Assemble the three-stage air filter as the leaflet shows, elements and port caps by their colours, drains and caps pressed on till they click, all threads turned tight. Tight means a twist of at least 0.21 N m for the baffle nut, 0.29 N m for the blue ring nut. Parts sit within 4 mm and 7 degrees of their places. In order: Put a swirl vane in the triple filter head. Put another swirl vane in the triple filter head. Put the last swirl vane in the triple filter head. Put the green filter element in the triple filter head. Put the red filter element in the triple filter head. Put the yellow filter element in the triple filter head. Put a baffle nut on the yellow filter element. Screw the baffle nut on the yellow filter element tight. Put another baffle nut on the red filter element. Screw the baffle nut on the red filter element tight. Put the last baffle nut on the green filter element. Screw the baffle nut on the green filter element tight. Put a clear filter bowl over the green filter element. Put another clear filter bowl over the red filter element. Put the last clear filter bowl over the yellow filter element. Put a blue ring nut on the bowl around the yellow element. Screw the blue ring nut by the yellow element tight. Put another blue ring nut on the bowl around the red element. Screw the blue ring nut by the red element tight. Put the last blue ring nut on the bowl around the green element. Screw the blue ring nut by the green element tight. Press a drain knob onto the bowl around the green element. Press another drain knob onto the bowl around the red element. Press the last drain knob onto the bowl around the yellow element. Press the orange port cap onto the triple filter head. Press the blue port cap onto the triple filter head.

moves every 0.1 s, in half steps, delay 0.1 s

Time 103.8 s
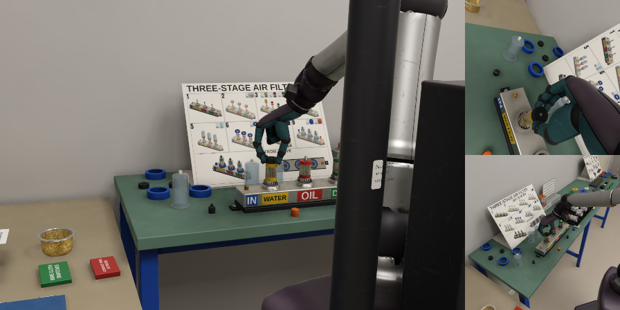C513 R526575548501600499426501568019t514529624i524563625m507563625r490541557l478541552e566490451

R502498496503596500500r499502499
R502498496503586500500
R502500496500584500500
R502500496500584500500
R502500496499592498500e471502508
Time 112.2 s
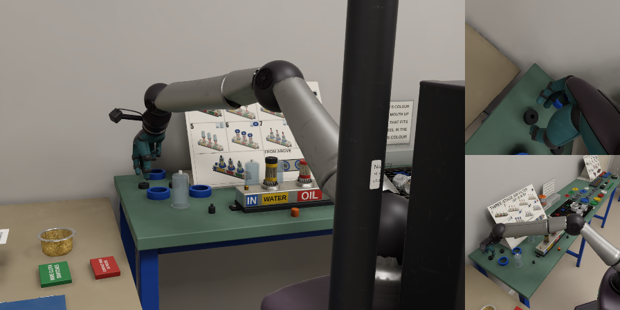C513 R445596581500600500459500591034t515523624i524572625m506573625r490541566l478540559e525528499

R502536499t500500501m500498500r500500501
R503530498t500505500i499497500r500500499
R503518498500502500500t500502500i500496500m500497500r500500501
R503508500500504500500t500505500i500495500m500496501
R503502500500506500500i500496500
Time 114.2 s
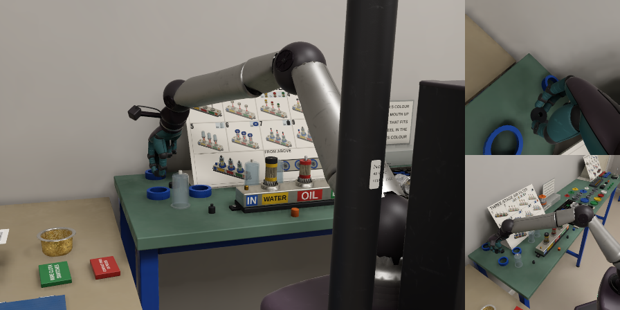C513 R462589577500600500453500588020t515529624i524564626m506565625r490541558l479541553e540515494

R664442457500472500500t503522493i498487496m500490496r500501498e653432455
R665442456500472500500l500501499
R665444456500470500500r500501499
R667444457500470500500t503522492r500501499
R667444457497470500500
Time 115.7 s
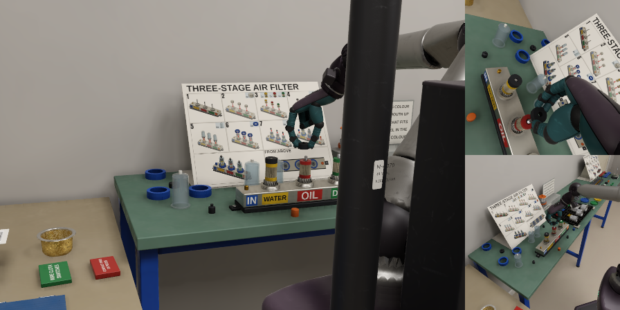C513 R547568555500600500415500552020t515530624i524564626m506565625r490542556l478542551e606506462

hold
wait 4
R499498498
R496498498
hold
hold
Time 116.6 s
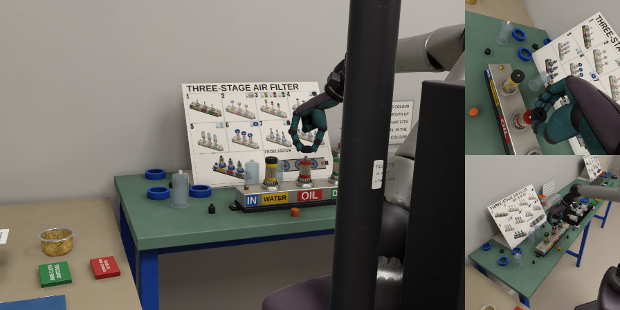C513 R548569555500600500414500552020t515530624i524564626m506565625r490542556l478542551e607506462

hold
hold
R502502499498500501500
R502506499495500504500
R502510499492500506500
R502512499
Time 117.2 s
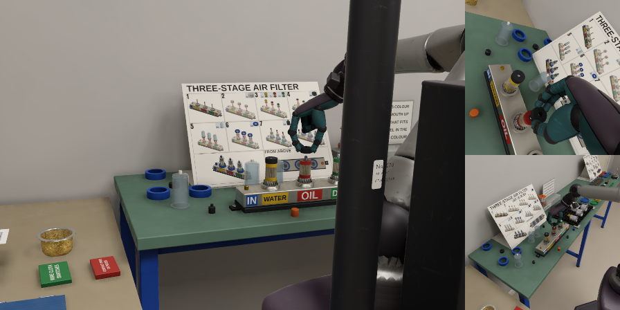C513 R548570555498600498414500552020t515530624i524564626m506565625r490542556l478542551e607507463

R502512499495500504500
R500512497
R500512497
R500512497
R500512497
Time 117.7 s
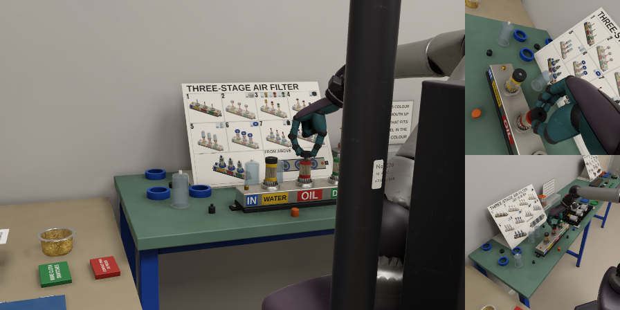C513 R548573555497600496414499552020t515530624i524564626m506565625r490542556l478542551e608509465

hold
R499506498t503521493i498486495
hold
hold
hold
R500500497505524496500
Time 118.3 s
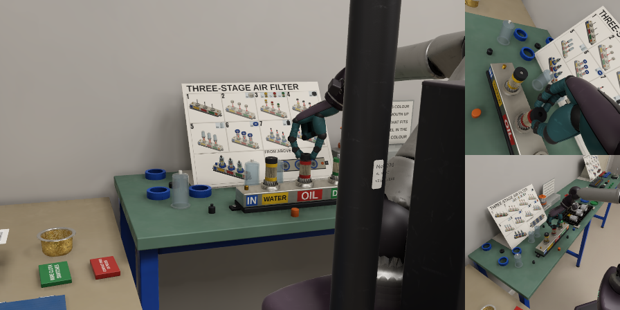C513 R548574555497600496414499552019t516530624i525563625m506565625r490542556l478542551e608509465

R499500496507552492500
R499500496505590491500
R499502496504616492500
R500502497502622496500
R500500497503616498500
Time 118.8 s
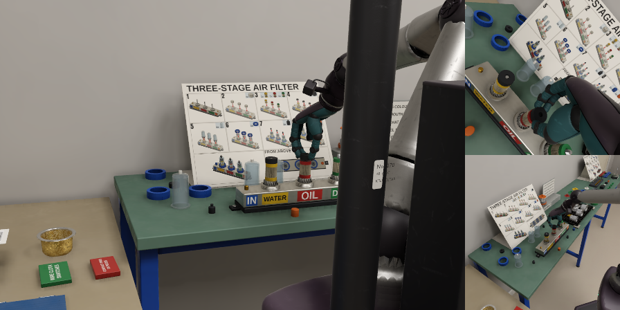C513 R547574555501600498456502590019t514529624i525563625m506565625r490542556l478542551e586493452

R502500496503606500500t505522493m499491497
R502500496503600500500
R502500496503600500500
R500500497502604499500
R502500499502610499500e481508547
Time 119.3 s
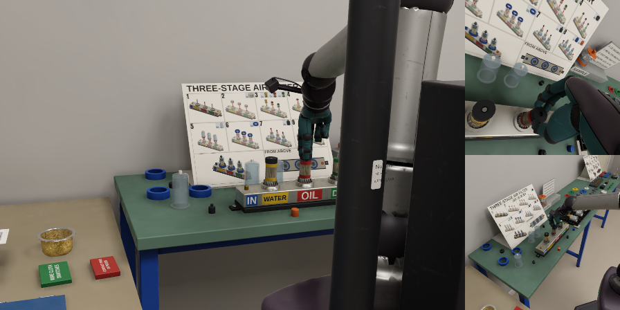C513 R547574554499600499525501597019t515530624i525564625m505565625r490542556l478542551e567489448

R502500499500622497500
R502500499502636496500
R502500499502646496500
R502500499500652497500e468550631
R502500499499654496500
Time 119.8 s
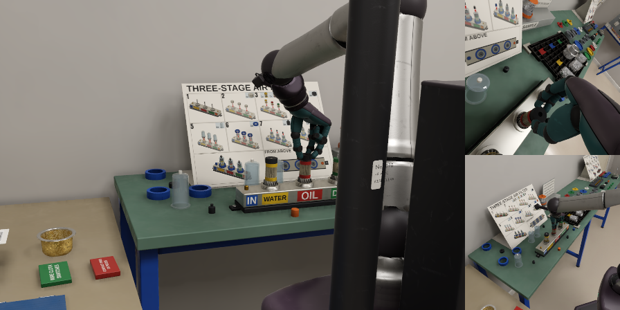C513 R547574555498600501592501540019t516530624i525563625m505564625r490542556l478542551e563494466

R500500497498652497500
R500500497498636497500
R500500497498612497500t504520493i497488496m500492497e478556586
R500500497496576498500t502509498i499494499m500497499
R500500497497540500500t500499500i500501500m500501500
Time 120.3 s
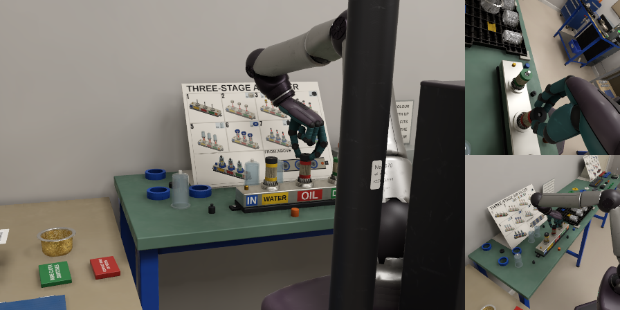C513 R547574555500600501589500455020t516529624i524564625m505564625r490542556l478542551e558505486

R500500497498510501500t500497500i500502500m500503500
R500500497500494500500t500496500i500504500m500504500
R500502497500474500500t500494500i500506500m500506500r500498502l500499501
R500502497500452500500i499506500m501504500r500498506l501498505
R500502497500420500500t499498500i499504500r500500505l500499503
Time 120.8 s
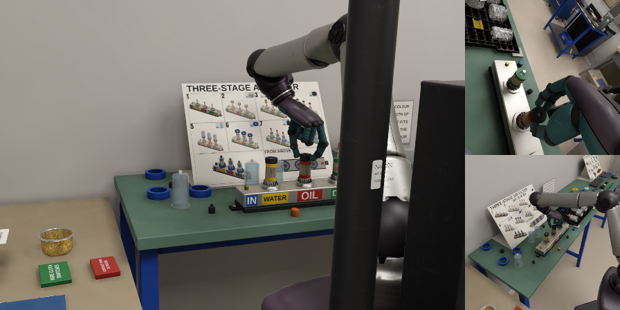C513 R547574555500600500592500460032t516523625i525570625m505570625r490541558l478541552e558504485

R502500496500390500500i499501500r500499504l501498505e526450422
R502500496500366500500r500500502l500499504
R500498497500354500500r500500502
R500498497502350499500r500500502
R500498497502348499500r500500502l500500501
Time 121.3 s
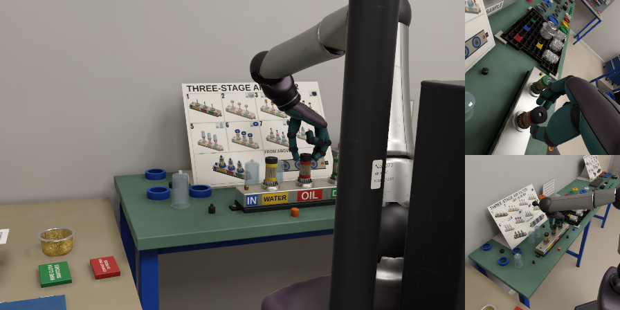C513 R548575555499600499590501544033t515523624i524571625m506571625r490541563l478539558e564494466

R501498494502358499500r500500502l501500501
R502498496502372499500r500500502
R502496496503384500500e521488433
R503496500504394502500
R503496500504402502500
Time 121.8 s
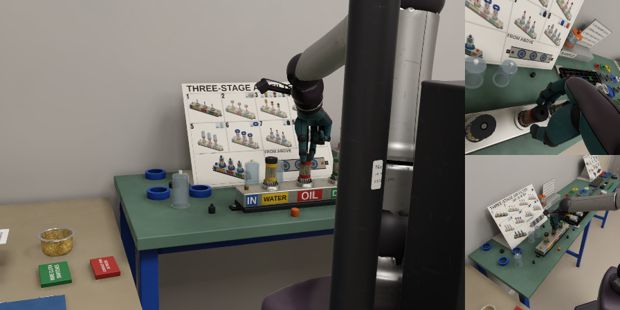C513 R547575554500600498522502597033t515523624i524571625m506571625r490540566l479539559e568489449

R504496502504404502500
R504496502504404502500e581516513
R504496502502396503500
R502494503502382503500
R502492503501366504500e690596586
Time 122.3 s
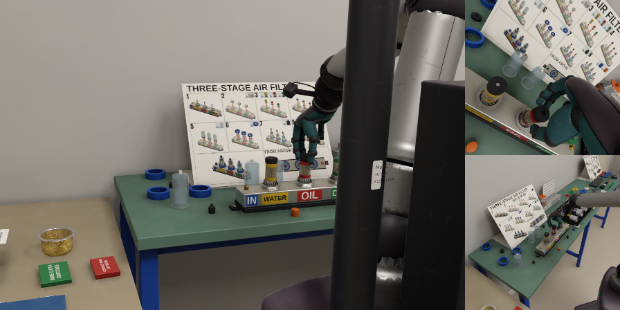C513 R547575554502600498454502589033t515523624i524571625m506571625r490540566l479539559e585493452

R504492502501354504500
R506492501501350504500
R506496501501348504500
R503498500500348503500
R501502502497348502500
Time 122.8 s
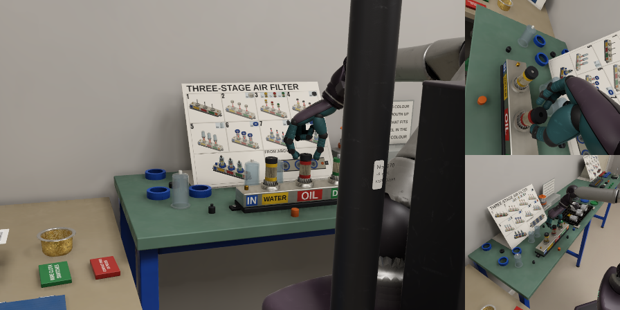C513 R548574555501600501400501508033t515523624i524571625m506571625r490540566l479539559e611517476

R500502500497356502500t500505500i500495500m500496500
R500502500496378501500
R500502497497408500500t500505500i500495500m500496500
R502500496497444500500t500505500i500495500m500495500
Rt500502500i500499500
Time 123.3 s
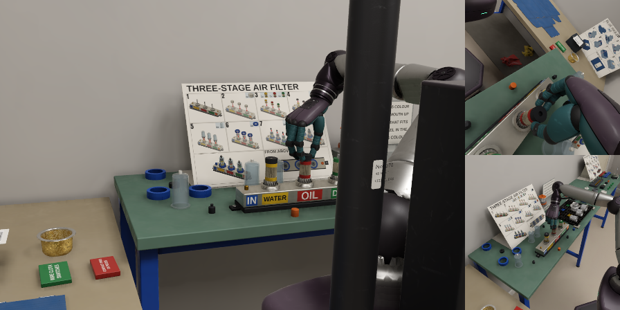C513 R548574555499600501424500435024t515527625i524566626m506566625r490540566l479539559e603531496

Rt500502499i500498499m500499500
R500500497t501511497i499494498m500496498r500500499l500500499
Rt502520494i499490497m500492496r500500497l500500497
Rt502523493i498488497m500490496
R500498497500508500500t503530488i498485495m499487494r500500497
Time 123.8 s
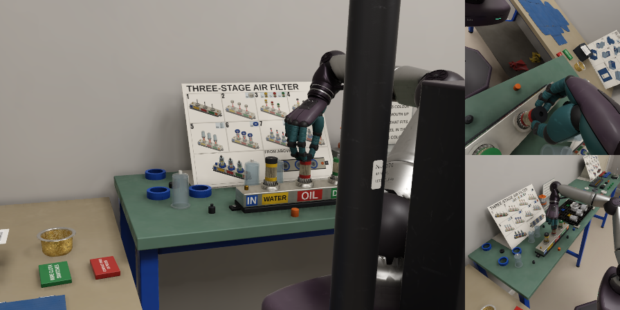C513 R548574555500600500427500432021t515529624i524565625m506565625r490540563l479539557e602531497

R500498497500528500500t504536483i497482493m499483492r500500497l501500498
R500498497500556500500t504536483i497481493l501501498e538482461
R499498496500590500500t504536483i497480493m500482492r499500497l501501498
R498498497500616500500r499500497l500500498
R499498496500632500500
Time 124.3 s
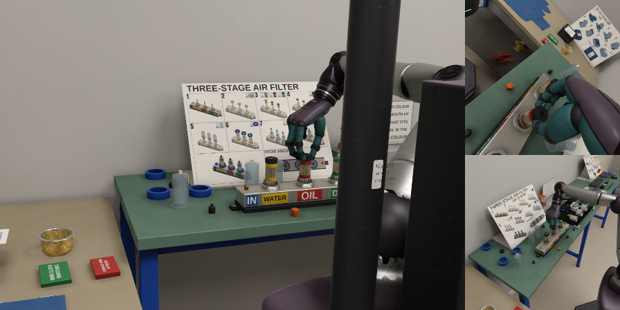C513 R548574555500600500405500468019t514530624i525563625m507565625r490540559l479540554e609526488

R500498497501638502500t506536483r500501497l500500498
R500498497501640502500
R499498498501640502500t508537483i496482493l500501498
R499500498503642500500
R500500497503638500500t509537482r500501499l500501499
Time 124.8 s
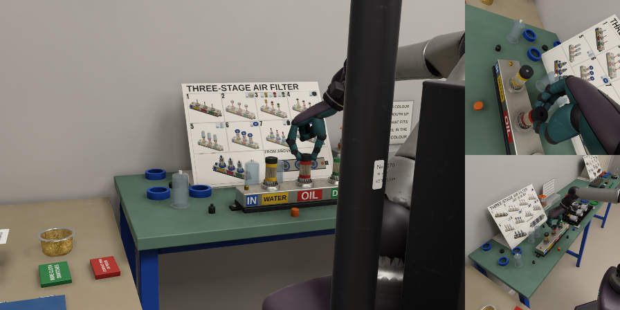C513 R548575554500600499419501559019t512530624i525563625m507565625r490541557l478541551e603504461

R500500497503630500500
R502500499502622499500
R502500499502612499500t510537483r499501500
R500498497502606499500
R500498497503600500500
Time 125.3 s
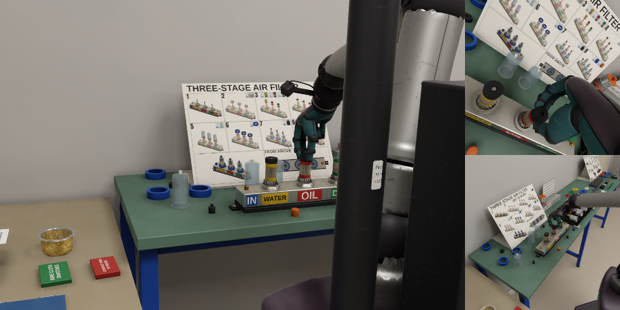C513 R547575554500600499490501599019t513530624i525563625m507565625r490542556l478541551e572490448

R500498497502600499500e460498511
R500498497502608499500
R502498499500618497500
R500498500502628496500
R500500500501636494500t508536482i496480492m498481491
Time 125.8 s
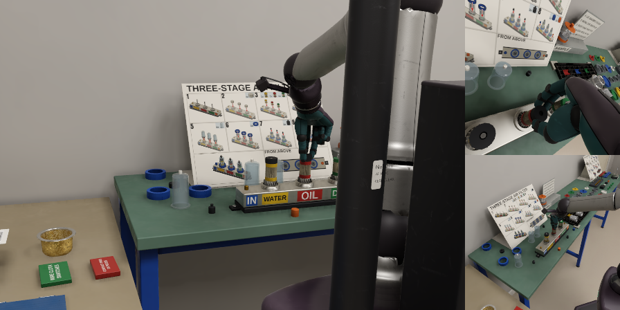C513 R547575554498600499561502579019t516531624i525564625m507565625r489542556l478541551e566490455

R500500500501640494500
R500500500499642496500e467550627
R500498500498642497500
R500498500498642497500i495480492m499484493
R502498499498626497500
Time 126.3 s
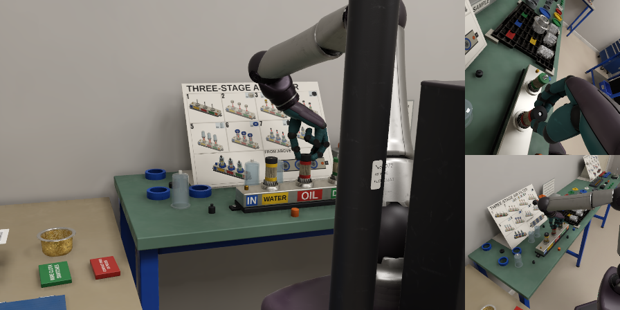C513 R547575555499600501600502495018t517530624i525564625m505563624r489542556l478541551e560499477

R502498499498604497500t505533486i496482493m500486494e480554579
R500498497496568498500t502516495i499491498m501494498
Rt499500500i501500500m501501500
R500500497497510500500t499498500i501502500m500503500
R500500497497494500500t499496500i501504500m500505500
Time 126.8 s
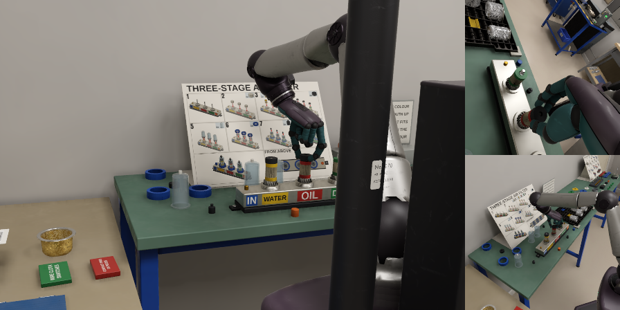C513 R547575555500600500587500450023t517527625i525565626m505565625r489542556l478541551e557506487

R500500497500474500500t499493499i500507499m501508500r500498502l500499502
R500498497500452500500t498493500i500506500r500499504l501498505
R502498499500420500500t498496500i499503500m501502501l500499504
R502498499500388500500t499500500r500499506
R500498497500366500500i499499500l500500502e536442399
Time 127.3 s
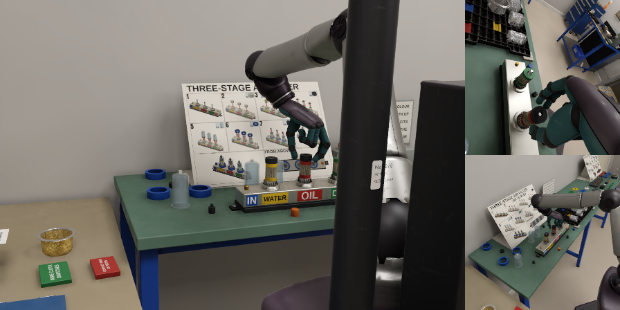C513 R547575555500600500599500486036t515521624i524572625m506571625r490541561l478540555e559501480

R502498496500354500500r500499505
R502498496502348499500r500500502
R500498497502348499500r500500502l501500502
R499498496502356499500m500501500
R499496496502372499500
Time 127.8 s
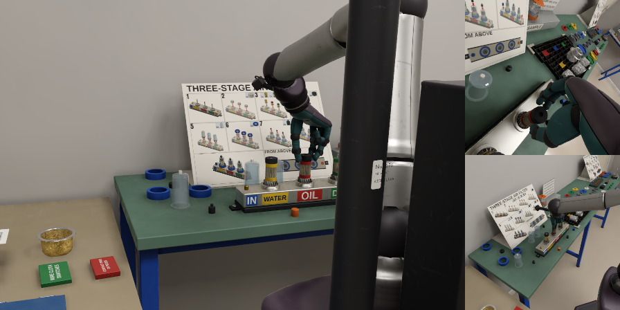C513 R548575555499600498564502577034t515522624i524571625m506571626r490540566l478540558e565491457

R500496497503384500500l500500501
R503496498504396502500e524494456
R506496501504404502500
R506496501504406502500
R504496502503406500500l501499501
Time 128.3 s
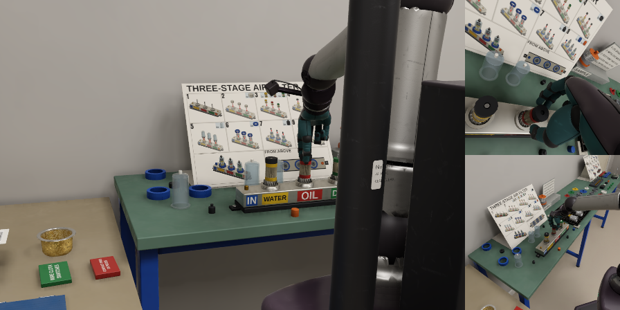C513 R547575554501600498496502600034t515522624i524571625m506572626r490540566l478540559e571489448

R502496503502398503500e616530532
R502496503502382503500
R502494503501364504500
R504490502501354504500
R504492502501348504500
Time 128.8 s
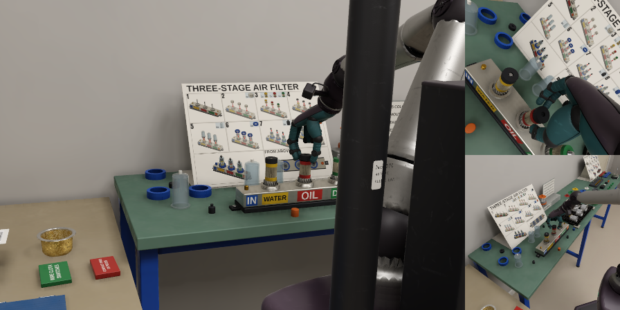C513 R547575554502600499424502565034t515522624i524571625m506572626r490540566l479539560e598500459

R506496501501348504500
R503500500498348504500
R503502500497348502500
R502502499497356502500t500504500i500495500m500494500e466604643
R502502499496376501500
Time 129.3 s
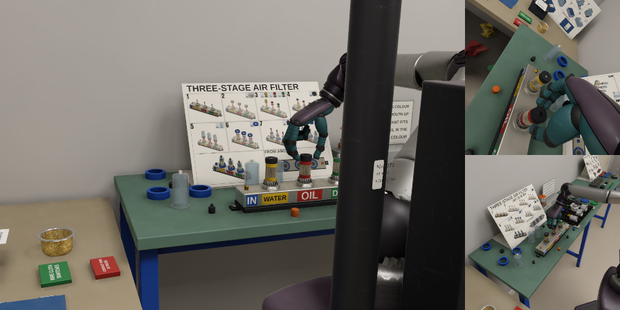C513 R548574555500600501405501467033t515523624i524570625m506571626r490540566l479539560e608524487

R500500497497408500500i500495500
R500500497497444500500t499504500i500495500m500494499
Ri500499500m500494499
Rt500504500m500499500
Rt501510497i499494498m500495498r500500499l500501499
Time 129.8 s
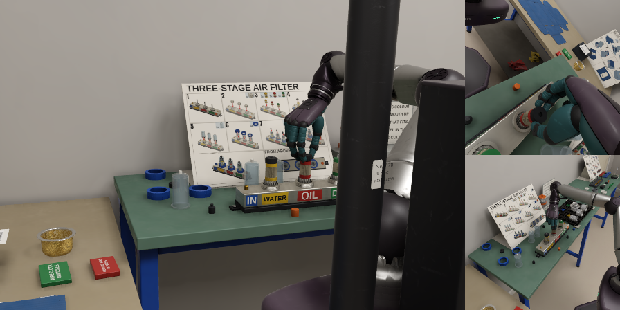C513 R548574555499600500427500432023t515527624i524566626m506564626r490540566l479539560e602531497

Rt502522493i498487496m499489495r500500497l500500498
Rl501500497
R500498497500508500500t503525491i498486496m499486494r500500497l501501497
R500500497500528500500r500500497l501501497
R500500497502558499500t503527490i498485495m500485494r500500497
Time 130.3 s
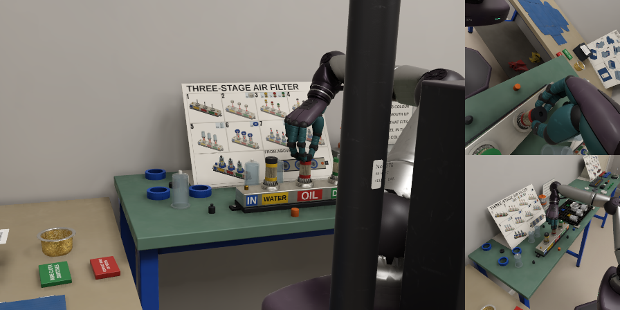C513 R548575555500600500424500435019t515529624i524564625m505563625r490540562l479540556e603530496

R500498497502592499500t503528490i498484495r500500497l500500498
R502498496500618500500t504531487i497483494m500484493r500501497l500500498e553436396
R502498496500634500500t504535484i497481493m500482491l500500498
R502500496501642502500t504536483r500501497l500501498
R500500497501644502500l500501498
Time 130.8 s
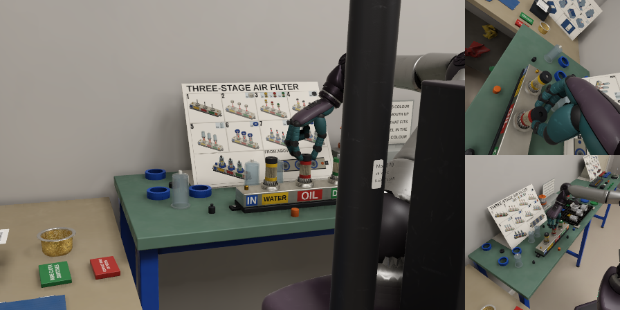C513 R548575555501600500400501505019t515529624i525563625m506563625r490541558l478540553e610517477

R502500496501646502500r500501498
R501500494501646502500
R501500494501642502500
R501502494503630500500t506535484m499481491r500502499l500501499
R499500496503620500500
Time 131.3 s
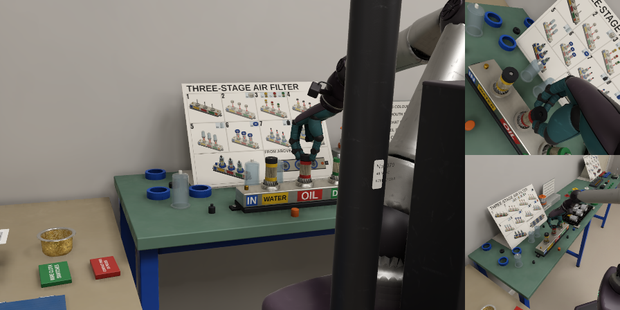C513 R548575555500600499448501585018t514530624i525563625m506563625r490542556l478541551e588494453

R500500497503608500500
R500498497503602500500
R500498497503598500500
R500498497502598499500
R500498497502606499500e476504531
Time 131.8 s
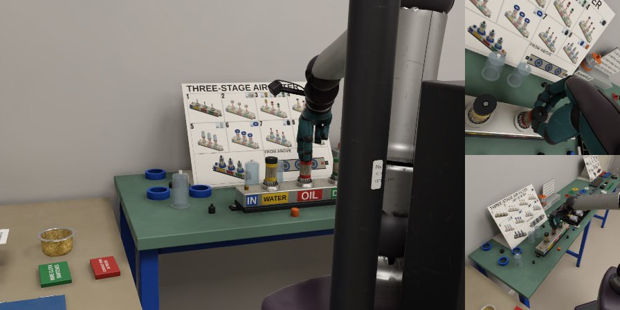C513 R548575555499600499516501599018t516530624i525563625m504563625r490543556l478542551e567489448

R500498497502618499500i496480492
R500498497503630498500
R499498498502638496500
R499498498500642497500
R499498498500644497500e465550625
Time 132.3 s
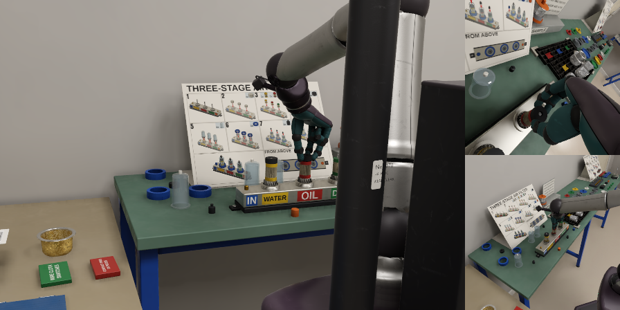C513 R548575555498600500586501551018t517530624i525563625m504562625r490543556l478542551e563493463

R499500498500646497500
R500500500498646497500
R500500497498636497500t503535484
R500498497498614497500
R500498497499582498500t501521493i497489496m501490496e490542559
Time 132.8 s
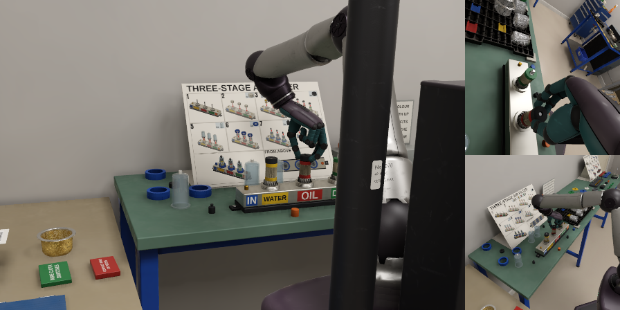C513 R547575555500600501592500460018t516530624i525563625m504562625r490543556l478542551e556504484

Rt500502500i500499500m500499500
R500498497498518501500t500498500i500502500m500502500
R500500497498498501500t500497500i500504500m499504500
R500500497500480500500t500494500i500507500m500507500r500499502l500499501
R502500499500458500500t500494500i499507500m501507500r500498504l500498504
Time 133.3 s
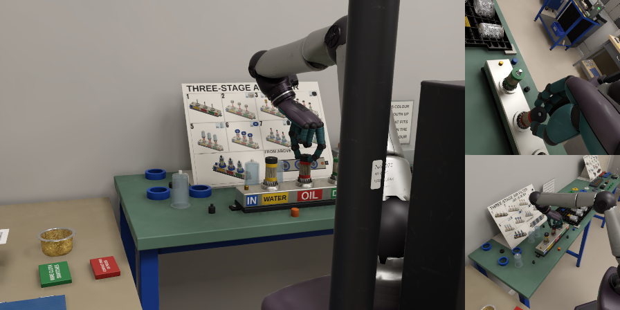C513 R547575555500600500584500446026t516526624i525567625m504567625r490543556l478542551e557506488

R502498499500430500500t499496500i499504500m502504500r500497505l501498506
R502498499500398500500t499499500r500499506l500500504
R500496497500374500500m501500500l501500502e530444408
R500496497502358499500r500500504l500500502
R502496496502352499500
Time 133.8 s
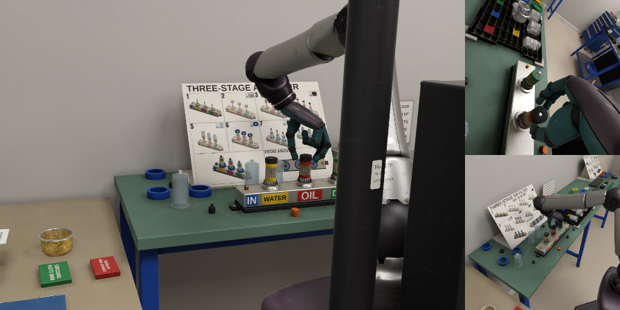C513 R548575555499600500599501511034t515522624i524572625m506571625r490541563l478540556e560498474

R499498496502348499500
R501498494502352499500r500500502l500500502
R501498494502364499500
R502498496503374500500
R502498499503388500500l501499501
